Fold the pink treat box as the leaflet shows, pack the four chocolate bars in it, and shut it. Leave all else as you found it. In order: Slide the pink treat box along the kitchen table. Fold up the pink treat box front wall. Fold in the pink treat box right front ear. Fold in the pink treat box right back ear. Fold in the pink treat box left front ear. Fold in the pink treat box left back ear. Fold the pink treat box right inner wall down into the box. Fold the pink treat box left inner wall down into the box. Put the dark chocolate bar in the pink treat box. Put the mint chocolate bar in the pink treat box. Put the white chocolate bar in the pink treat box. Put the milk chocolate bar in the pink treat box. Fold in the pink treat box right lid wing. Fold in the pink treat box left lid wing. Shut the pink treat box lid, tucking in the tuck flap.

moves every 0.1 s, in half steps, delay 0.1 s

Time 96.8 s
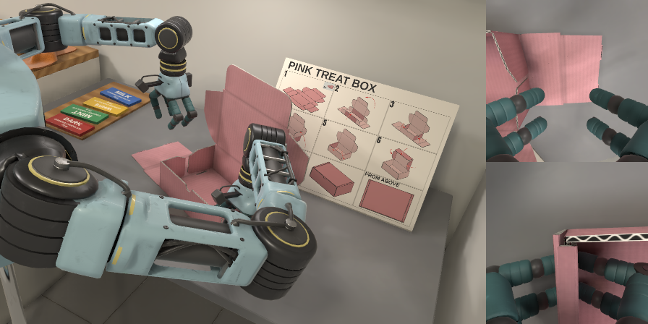C533 R516660421486598485440504580005t519492605i519513610m481514609r481494605e521603352 L473634490500600500440500580043t519530614i519470614m481470614r481530614e398587501

hold
hold
hold
hold
hold
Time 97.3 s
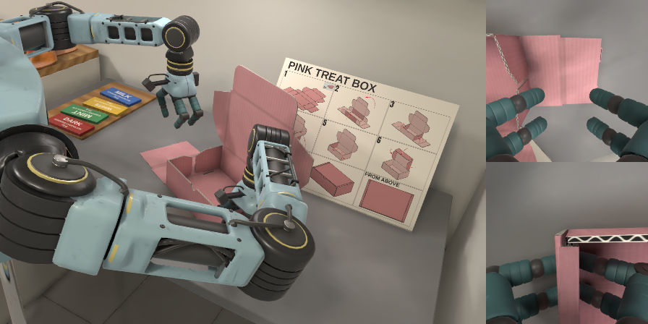C533 R516660420486598485441504580005t519492605i519513610m481514609r481494605e521603352 L474633490500600501441500581043t519530614i519470614m481470614r481530614e399587502

Ri500495498
hold
hold
R497500500511500508500t500505495i500493496m500491495r500508491 L473510530t500499499i500502499m500502499r500498499
R496500502522498517500t500507493i500489493m500487492r500511488 L445520561500498500500t500494498i500509497m500509497r500491497
R493500502530498523500 L421528586t500497499i500504499m500504499r500496499
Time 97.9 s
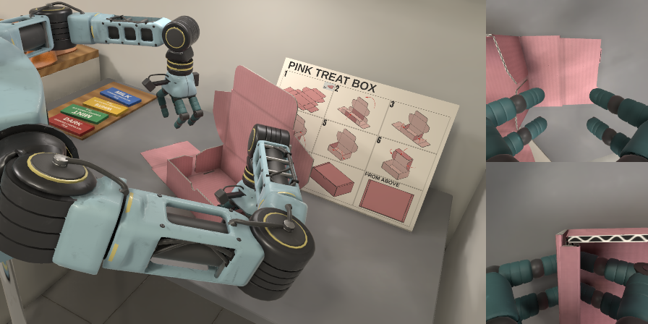C533 R516660421484598488441500580004t519493605i519513610m481514609r481494605e521604350 L473634492500600500441500581042t519529614i519471614m481471614r481529614e395588503

R493500502534498525500r500511488 L411530596t500493497i500511495m500511495r500489495
R493498502535498526500t500504497i500493497m500492496r500508493 L407532598500498500500t500499499i500501499m500501499r500499499
R495498504535498526500i500492495m500490494r500508492 L408536596t500495497i500507496m500507496r500493496
R495500504535498526500i500493496m500491494r500508493 L419556585502496501500t500504500i500494501m500494501r500506501
R494500501532498527500m500491495r500507493 L435578571
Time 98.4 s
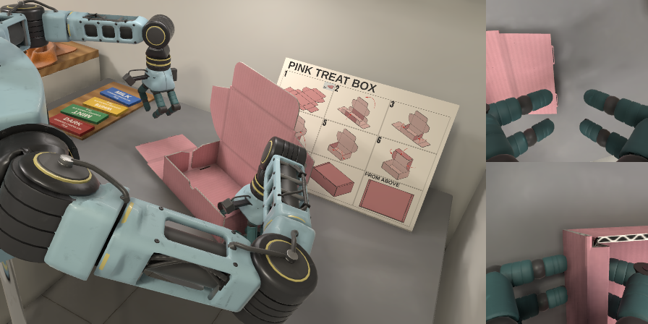C533 R515661422467594509442472576003t519494604i519514610m481513610r481494603e520608340 L456641511501600500440501580027t519523611i519479610m481479610r481521610e378589503

R496500502526500519500i500492495m500491494r500508493 L455602546
L479612522t500502501e500522497
R498500499 L503588490
L524552465
R500500497i500490494m500489493r500509492 L537520448
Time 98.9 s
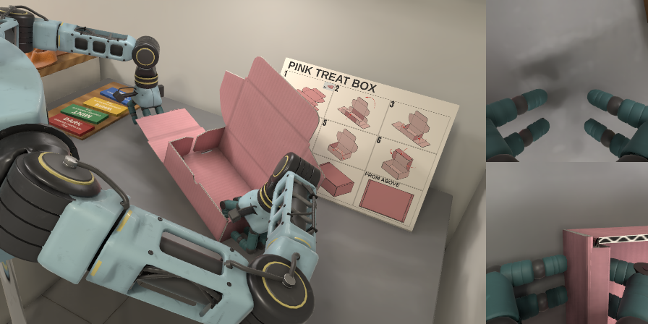C533 R514660423458588521445457572003t519494604i519514610m481513610r481494603e520609336 L450660518500600500439500579038t519528612i519473611m481473612r481527611e377592502

Rt500505496i500489492m500488491r500510490 L543504442
Ri500488492m500487491r500511490 L532500457
L518498473
Rm500487490
hold
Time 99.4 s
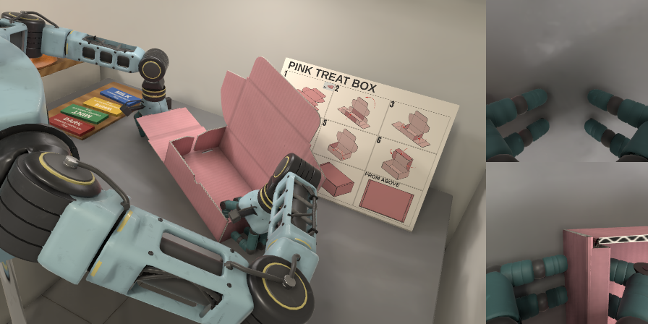C533 R514661423458588521445457572003t519494604i519513610m481513610r481494603e520609336 L456661510500600501439500579038t519528612i519473611m481473612r481527612e381594502

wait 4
R500500497
R501500496
hold
hold
hold
R500498497489500492500t500504497i500491494m500490493r500508493 L498500499
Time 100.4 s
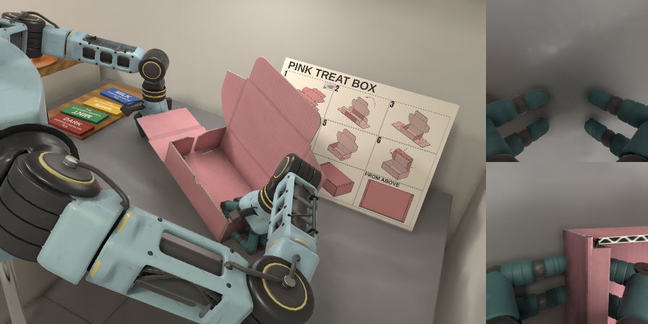C533 R514661422458588521445457572003t519494604i519513610m481513610r481494603e520609336 L456661509500600500439500579038t519528612i519473611m481473612r481527612e381594502

R501496496476500482500t500501499i500497498m500496498r500503498 L499500502
R501496496466500475500t500499500i500501500m500501500r500499500
R502496497463500470500t500497500i500503500m500503500r500497500
R505494496462498464500 L498498499
R505494496462496461500
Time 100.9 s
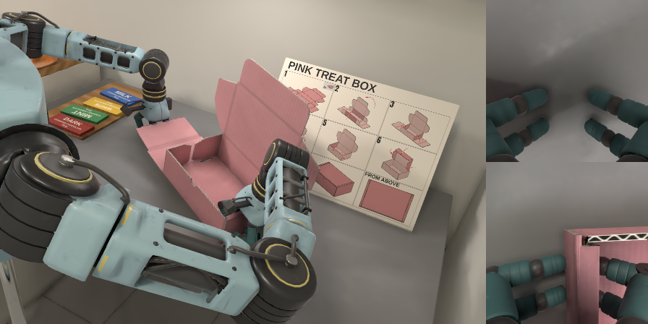C533 R515660422473596502440481578009t519491605i519516611m481516610r481492604e521606344 L456661510500600500439500579038t519528612i519473611m481473612r481527612e381594502

R502494497463496460500 Lm500499500
R502494497464496458500i500499500e497474568
R502496497464496458500m500500499
R504498498466496459500
R504506498472496467500
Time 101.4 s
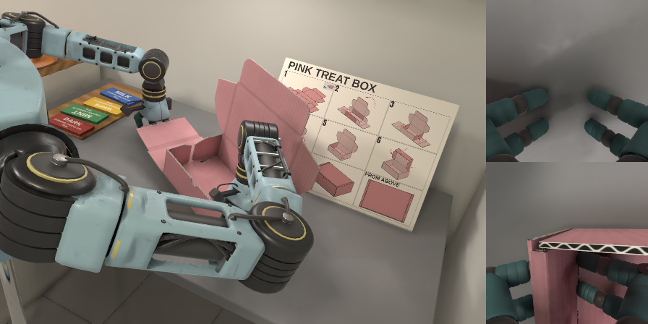C533 R516660421500597477438518576010t519490605i519516610m481517609r481491604e520602357 L456661510500600500439500579038t519528612i519473611m481473612r481527612e381594502

R502512497481496478500t500502498
R502514497490498487500
Rm500499501
R501512496t500502497
hold
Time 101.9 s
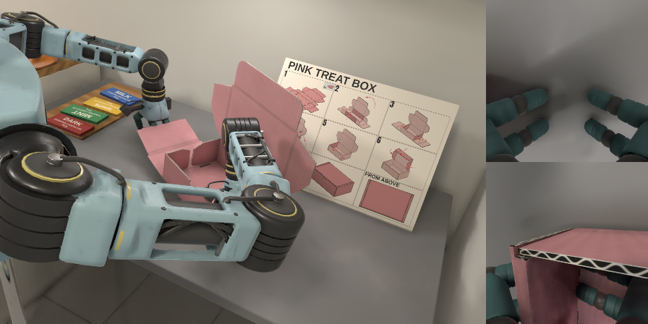C533 R517660421510595469439531573010t519490605i519516610m481516608r481490604e519601362 L456661510500600500439500579038t519528612i519473611m481473612r481527612e381594502

Rm500500503r500501499 Lm500499501
Rt500503496
Rm500501504
Rr500502499
Rm500501504
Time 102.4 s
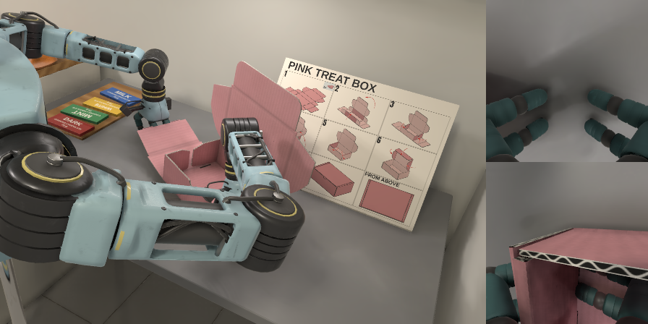C533 R517660421511595469439531573010t519490605i519516610m481516608r481490604e519601362 L456661510500600500439500579038t519528612i519473611m481472612r481527612e381594502

Rm500502505 L502496497
Rt500504495 Lm500500499
Rm500502505
hold
Rm500503506
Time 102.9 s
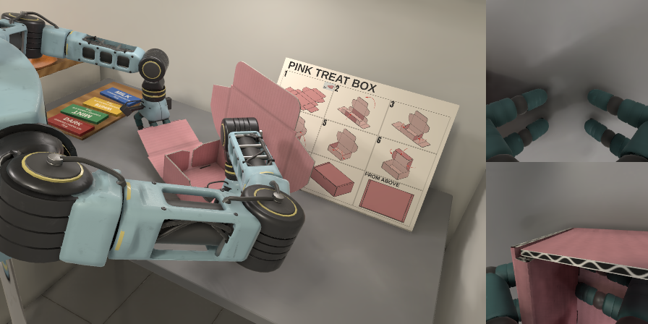C533 R517660421511595470439531573009t519490605i519516610m481516608r481490604e519601362 L456661510500600500439500579038t519528612i519473611m481473612r481527612e381594502

hold
hold
Rt500504494r500502498 L503476480500498500500
Rm500504506 L508452463500494500500
L514434451
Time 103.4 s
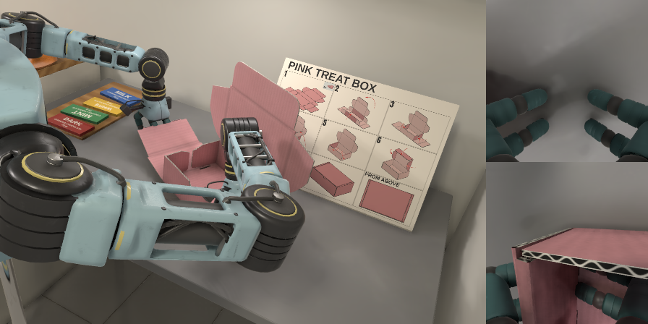C533 R517660421511595470439531573009t519490605i519516610m481515609r481490604e519601362 L456658508500600500438500579038t519528612i519473611m481473612r481527612e381593502

L521430446500494500500
Rt500504493r500503498 L532434444
Rm500505507 L541438441e542486504
L548444439499500502500e555484503
Ri500499499 L551452436e559488501
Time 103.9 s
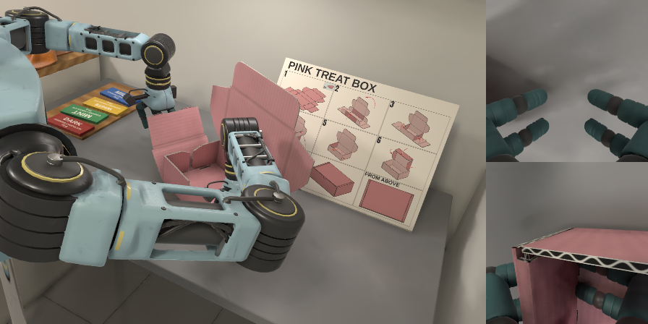C533 R517660421511595470439530573010t519490605i519516611m481515609r481491604e519601362 L462645497500600500436500577038t519528612i519473611m481473612r481527612e386591503

Rm500506507 L555462433
Rt500505492 L557472430498500499500i500499500
L558480429490500493500
Rm500507508r500502498 L561488428482500484500i500498501
Ri500499500 L560494430469500474500
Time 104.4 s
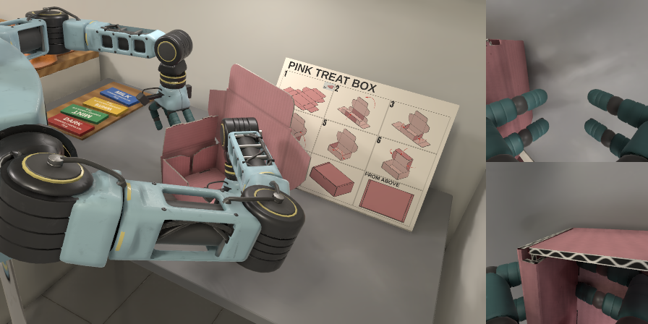C533 R517660421511595470439531573009t519491605i519516610m481515609r481491604e519601362 L474640483503600496436505577038t519528612i519473612m481473612r481527612e398591502

Rt500504492 L557500433462500467500
L550506440464500468500
Rm500508508 L542514447471500476500
L533524452
Rt500504491 L528534456497500498500
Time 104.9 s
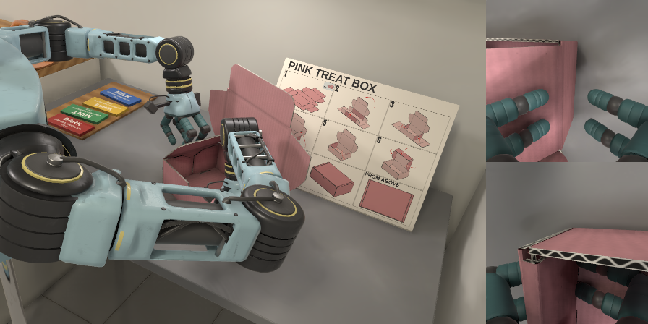C533 R517660421511595470439531573009t519491605i519516610m481515609r481491604e519601362 L483641472520595475440532573036t519528612i519475611m481474610r481527612e398595501

Rm500509508 L518542463510500513500i500495502m500498502
L506548472520500527500m500498502
Rm500510508 L494548481521502538500i500496502
L486550485521504546500i500499500m500498502
L480552487517504548500i500500499
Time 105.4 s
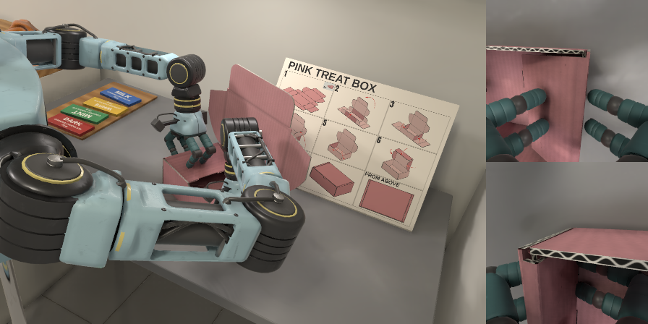C533 R517660421511595470439531573009t519491605i519516610m481515609r481491604e519601362 L484650466504599484436515576040t519528612i519472613m481473612r481527612e409597498

Rt500504490m500510508 L477552488512504547500i500501499e564506471
L482538491506504535500e547502478
Ri500498499m500511508
hold
hold
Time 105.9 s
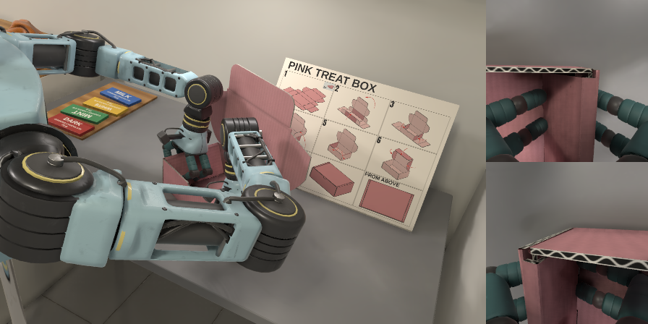C533 R517660421511595470439531573009t519491605i519516610m481516609r481491604e519601362 L480657465482598489437497578039t519528612i519473612m481472613r481527612e418598494

hold
Rm500512509 Lm500501499
Rt500504490 Lt500497498i500503498m500499500r500497498
Rt500504489 L499504502m500500501
Rr500501498 L499506504502502501500t500497498i500503498m500500501r500497498
Rm500513509 L501510506t500497498i500503498r500497498
L499512504t500497499i500503499r500497499
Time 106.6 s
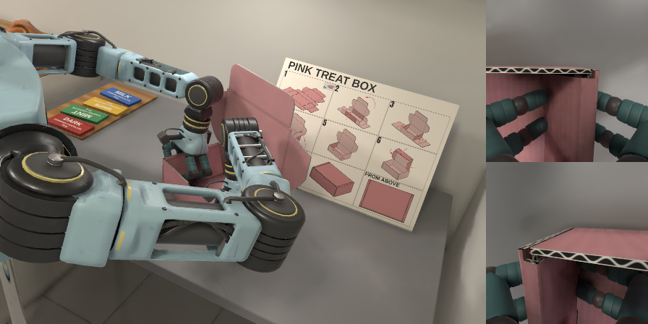C533 R517660421511595470440531573010t519491605i519516610m481516609r481491603e519601362 L480657466482598490438496578032t519524610i519475610m481471613r481524609e418598494

L499512504t500496500i500504500r500495500
Rt500505488 L498510503t500495500i500499500r500495500
L496508505t500495500i500499500r500495500
Rm500514509 L495506504t500495500r500495500
L495504504t500495500r500495500
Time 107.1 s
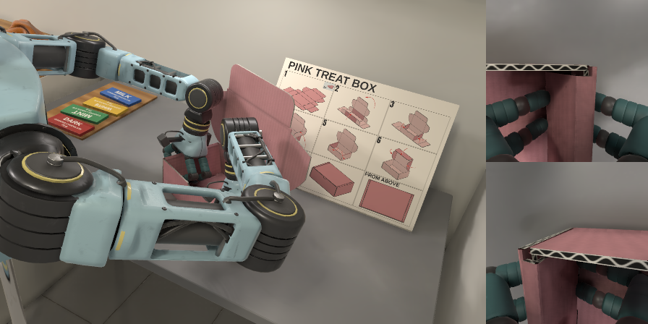C533 R517660421511595470440531573009t519491605i519516610m481516609r481491603e519601362 L480659466481598490438496578026t519518609i519476609m481471613r481519609e417599494

L494504505t500495500r500495500
Ri500497500m500514509 Lt500500499r500495500
Rt500504487m500515509 L495504506t500498498i500506498m500507498r500496498
R501512496i500497499r500502499 Lt500493494i500515491m500518491r500489491
L496502505t500487490i500522485m500526484r500483484
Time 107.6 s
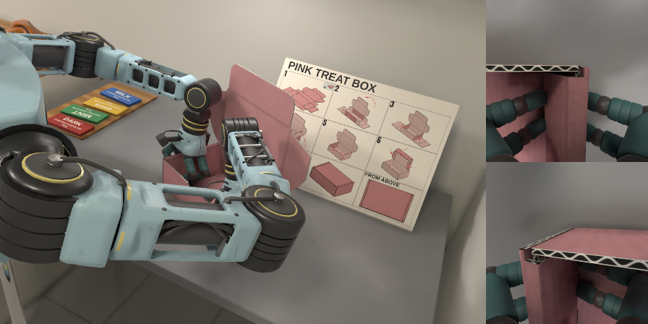C533 R517660421511595470440531574009t519491605i519516611m481516609r481491603e519601362 L479659467482598490438497578021t519514608i519476609m481472613r481513609e416599494

Lt500488490i500522484m500526483r500482483
L498498503t500490493i500518488m500521487r500485487
Rt500505487 Lt500494495i500511493m500510495r500488490
Rr500501499 L501500498i500508496m500505499
Rm500515509 L500504497
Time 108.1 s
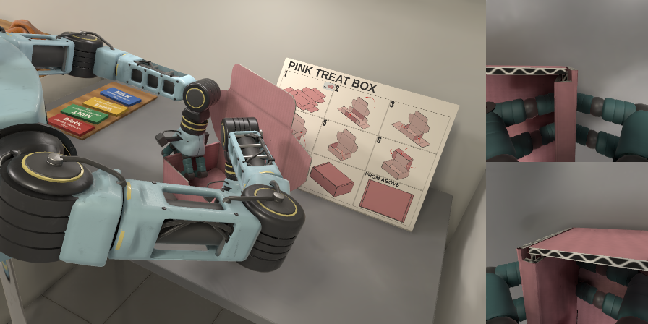C533 R517660421511595470440531574009t519490605i519516611m481516609r481491603e519601362 L479660468482598490438496578004t519508604i519488603m481487606r481507605e416599495

L498510499
Rm500516509 L500512497
L501514498
L501514498t500495495
hold
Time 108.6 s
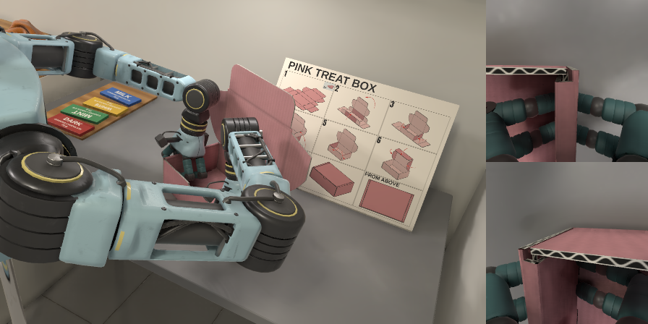C533 R517660421511595470440531574009t519490605i519516611m481516609r481491603e519601362 L479660468482598490437496578004t519508604i519488604m481487607r481507605e416599495

Ri500497498
Lm500505498r500490490
hold
Lm500505499
Ri500498498 L498514499t500496496i500506497m500504499r500492493
L498518499t500499499i500502499m500501500r500497498
Rr500502500 L498522499t500501500i500499500m500499500r500501500
Rt500505487 L498524499t500502500i500498500m500498500r500501500
L498528499t500501500r500501500
hold
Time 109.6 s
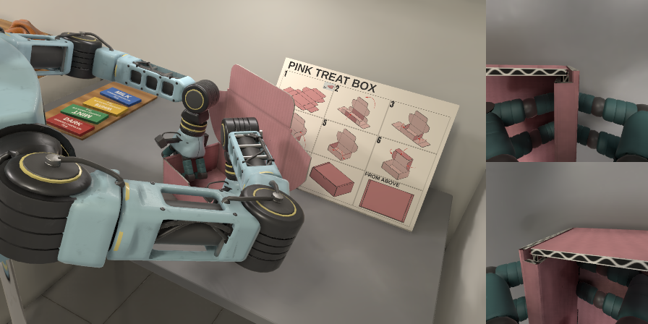C533 R517660421511595470440531574009t519491605i519516610m481517609r481491604e519601362 L479661468483598491438497578007t519510605i519486604m481485607r481509605e416599495

Rt500505487m500516510r500501499
hold
Ri500497499
Lt500499499r500499499
Rr500500499 Lm500502500
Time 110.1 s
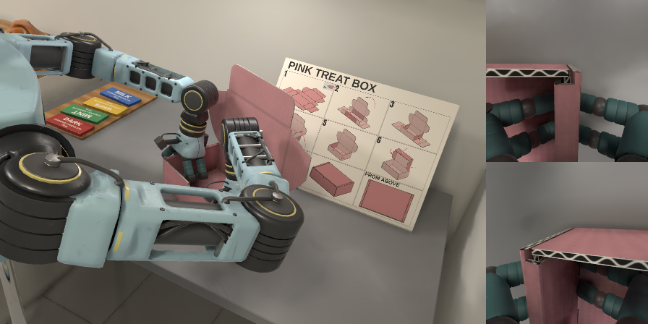C533 R517660421511595470440531574009t519491605i519516610m481517610r481491604e519601362 L479661468485598492438497578008t519510605i519485604m481485607r481509605e416599495

Lr500498499
Ri500496498
Lt500499498i500501500m500502500
Rt500504487i500497498m500517509r500500499 Lt500500498i500503499m500501499r500499499
R500508497t500493493i500508499m500529508r500486504 L497512498t500514502i500491504m500488502r500515503
R500500497t500489496i500511500m500532508r500481506e502490504 L497494498t500518504i500488506m500485503r500519505
R500492497t500487500i500511499m500534507r500483506e505482504 L496480499495500506500t500516504i500486507m500486503r500520505
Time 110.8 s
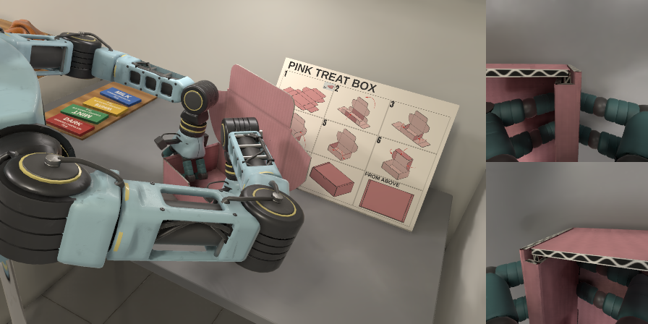C533 R517660420511595470440531574017t519485606i519519610m481518610r481486605e519601362 L479661468484598492438497578016t519516607i519484605m481482608r481514606e416599495

R497484498t500493502i500507500m500533506r500491504e505476506 L496472499t500507503i500493504m500490503r500509503
R499474504508498506500t500497503i500502501m500531505e510476487 L506452505504500491500t500502502m500496502
R504466511526498512500i500501501 L523430512517500470500m500499501r500501501
R510458517542498517500m500521500 L528432513522500464500
R513450522551500518500t500499501m500501495 L521452508516500472500
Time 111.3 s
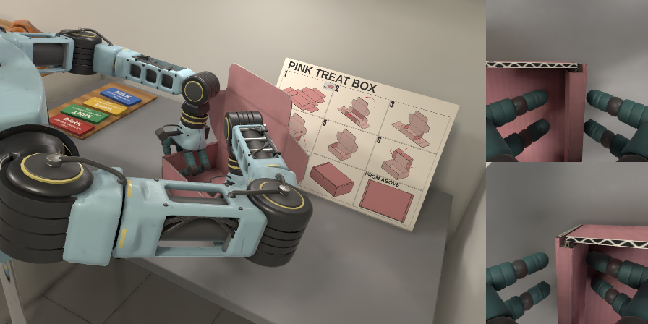C533 R518655422508597477439523575036t519474610i519526611m481538619r481474610e522596357 L481653469491599495438498578036t519526611i519474610m481473611r481526610e413595497

R511458518545500514500m500491492
R509472512528500509500m500489492
hold
R499496502506500502500
hold
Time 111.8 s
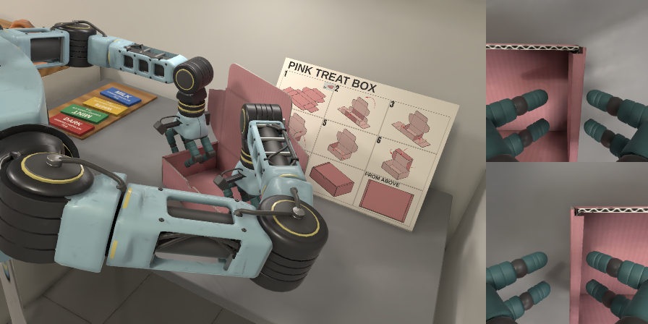C533 R520649425501600499437501578037t519474611i519526611m481527612r481474610e523596349 L484649470500600500437500578036t519526611i519474610m481473611r481526611e412594498

R498500499
hold
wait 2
L496502499
hold
hold
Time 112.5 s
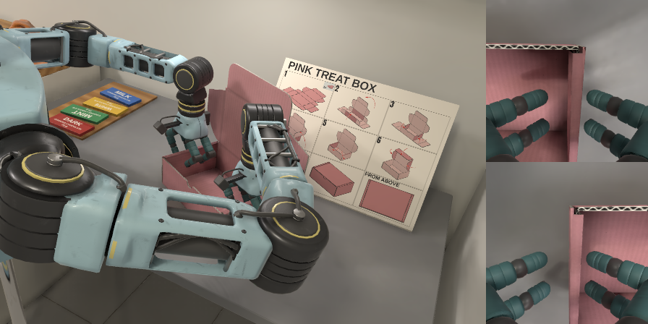C533 R520649425501600500437500578037t519474611i519526611m481527611r481474610e523596349 L483649470500600500437500578036t519526611i519474610m481473611r481526611e412594498

hold
hold
Lt500504504i500496504m500496503r500504504
Lt500520512i500478513m500479512r500521512
Lt500540513i500453512m500453512r500547512
Lt500555503i500442502m500442502r500558502
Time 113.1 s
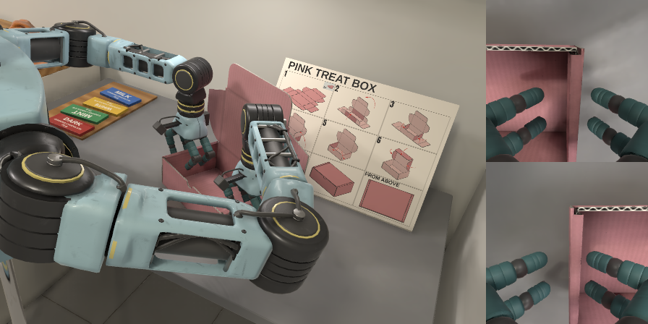C533 R519649425501600500437500578037t519474611i519526611m481527611r481474610e523596349 L483649470500600500437500578071t519544622i519457622m481457622r481543622e412594498

Lt500550492i500449492m500449492r500551492
hold
Lt500513491i500485491m500485491r500515491
hold
Lt500500499i500500499m500500499r500501499
